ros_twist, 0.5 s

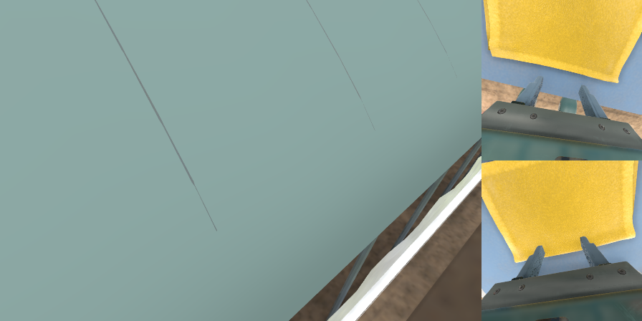R 491 12 78, -5 0 -100, -6 100 0, 70. L 307 -3 79, 6 0 -100, 6 -100 0, 70. Base. Camera 1375 -159 1065, -58 48 -66, 62 78 2

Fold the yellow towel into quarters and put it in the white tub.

right_twist: {linear: {x: 0.000, y: 0.000, z: 0.000}, angular: {x: 0.00, y: 0.00, z: 0.00}}
right_gripper: {position: 0.070}
left_twist: {linear: {x: 0.000, y: 0.000, z: 0.000}, angular: {x: 0.00, y: 0.00, z: 0.00}}
left_gripper: {position: 0.070}
cmd_vel: {linear: {x: 0.068, y: 0.024}, angular: {z: 0.001}}
